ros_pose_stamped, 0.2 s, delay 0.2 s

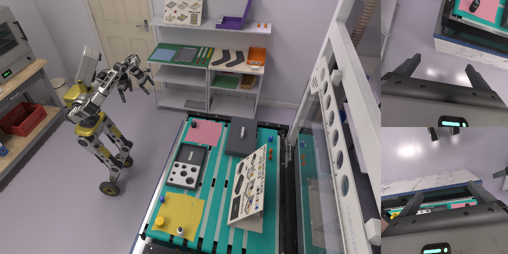R 398 -66 365, 0 0 -100, 0 100 0, 110. L 449 200 230, 50 0 -87, 0 -100 0, 110. Base. Camera 1116 -1238 1370, -17 68 -71, 98 21 -4
right_pose: {position: {x: 0.3981, y: -0.0661, z: 0.3655}, orientation: {x: 0.000, y: 1.000, z: 0.000, w: 0.000}}
right_gripper: {position: 0.1100}
left_pose: {position: {x: 0.4491, y: 0.2002, z: 0.2295}, orientation: {x: -0.966, y: 0.001, z: -0.258, w: 0.001}}
left_gripper: {position: 0.1100}
base: {forward: 0.0000, left: 0.0000, turn_left: 0.000}

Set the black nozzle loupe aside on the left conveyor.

left_pose: {position: {x: 0.4490, y: 0.2004, z: 0.2296}, orientation: {x: -0.966, y: 0.001, z: -0.258, w: 0.001}}
base: {forward: 0.0395, left: 0.0000, turn_left: -0.002}
